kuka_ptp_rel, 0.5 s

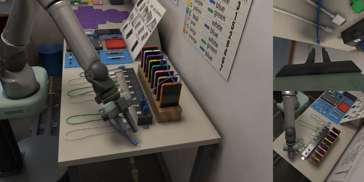R joints 30 26 -18 112 -7 -1 19, 465 -455 47, 41 -57 -71, 81 59 0, 23. Torso joints 361. Base. Camera 338 -1004 621, 20 79 -59, 97 -22 4

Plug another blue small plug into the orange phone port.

PTP_REL {A1 0.44, A2 1.75, A3 0.39, A4 -0.68, A5 0.23, A6 -1.04, A7 0.10}
